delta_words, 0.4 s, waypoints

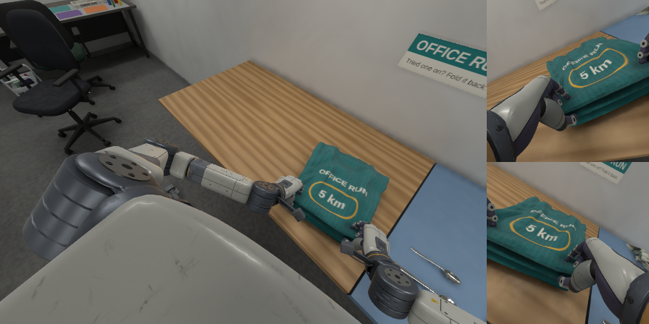R 347 618 157, -6 94 33, 62 -22 75, 21, tips 15 21 125, 15 72 126, 7 43 75, -10 40 66, -22 40 59. L 191 619 284, 34 94 0, -62 22 -75, 22, tips 15 -21 124, 15 -72 126, 6 -44 75, -10 -40 66, -22 -39 60. Base. Head 39 54. Camera 690, 0 81 58, 100 0 0

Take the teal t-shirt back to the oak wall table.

R right 4 away 4 tipaway 1 tipright 1 close 17t501510498i501491498m500500499r500500500l501500499 L right 3 up 1 away 4 tipaway 2 tipright 1 close 22t502477494i502522493m500500497r500500497l501500497 B500500500
